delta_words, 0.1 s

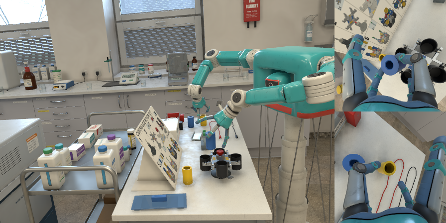R 180 569 1940, 22 79 58, 93 0 -36, 58, tips 0 -36 123, 96 0 109, 0 35 123, -95 0 110. L 149 474 1250, -58 76 29, 45 0 90, 36, tips 0 25 123, 75 0 122, 0 -24 123, -76 0 122. Base. Camera 679, -2 28 96, 100 8 0

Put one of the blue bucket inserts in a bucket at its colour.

R right 0 tipaway 0 close 1i500500500m500500500r498500498 L right 23 down 20 near 33 cw 6 close 15t500484493i500500500m500523489r500500500 B500500500
